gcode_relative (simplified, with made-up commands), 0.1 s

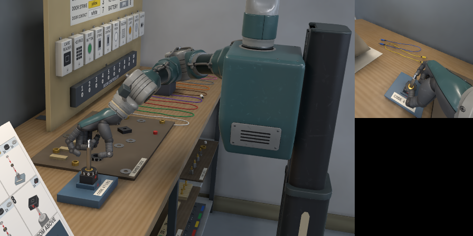R 435 14 95, -4 41 -91, 99 11 0, 27, tips 16 18 107, 16 76 107, 6 44 74, -10 40 66, -22 40 58. Base. Camera 16 1088 605, 17 -93 -32, -98 -20 6

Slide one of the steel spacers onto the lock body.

G91 G1 X-0.5 Y-2.5 Z18.6 A-0.2 B-0.2 C3.4 S26.8
